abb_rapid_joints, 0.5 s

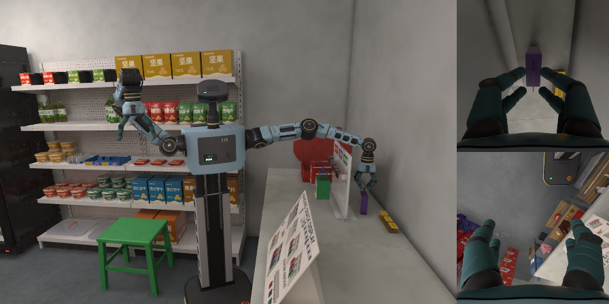R joints 19 137 11 98 -37 110 104, 303 -364 514, 0 0 -100, 0 100 0, 112, tips 19 -66 131, 19 66 131, -19 66 131, -19 -66 131. L joints -46 108 1 40 -45 73 7, 327 734 149, -1 0 -100, 56 83 -1, 20, tips 19 18 131, 19 -18 131, -19 -18 131, -19 18 131. Torso joints 756. Base. Camera 1410 -303 701, -93 26 -25, 28 96 -4
T_ROB_R: MoveAbsJ [19.2,137.5,11.0,97.7,-36.9,110.4,104.2], vmax, fine, tool0;
T_ROB_R: g_MoveTo 111.7;
T_ROB_R: Set_thumb [18.6,-65.9,131.1];
T_ROB_R: Set_index [18.6,65.7,131.2];
T_ROB_R: Set_middle [-18.6,65.7,131.2];
T_ROB_R: Set_ring [-18.6,-65.7,131.2];
T_ROB_L: MoveAbsJ [-45.7,107.7,0.5,40.4,-44.9,73.0,6.5], vmax, fine, tool0;
T_ROB_L: g_MoveTo 20.1;
T_ROB_L: Set_thumb [18.8,18.4,130.6];
T_ROB_L: Set_index [18.6,-18.0,131.3];
T_ROB_L: Set_middle [-18.6,-18.4,130.6];
T_ROB_L: Set_ring [-18.6,17.9,130.9];
Set_torso [755.9];
Set_base [0.0,0.0,0.0];

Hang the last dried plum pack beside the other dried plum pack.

T_ROB_L: MoveAbsJ [-48.5,107.6,1.9,40.0,-43.8,71.8,6.2], vmax, fine, tool0;
T_ROB_L: g_MoveTo 14.2;
T_ROB_L: Set_thumb [18.8,14.4,131.6];
T_ROB_L: Set_index [18.6,-12.0,131.3];
T_ROB_L: Set_middle [-18.6,-14.4,131.6];
T_ROB_L: Set_ring [-18.6,12.9,130.9];
Set_base [-0.2,0.1,0.0];
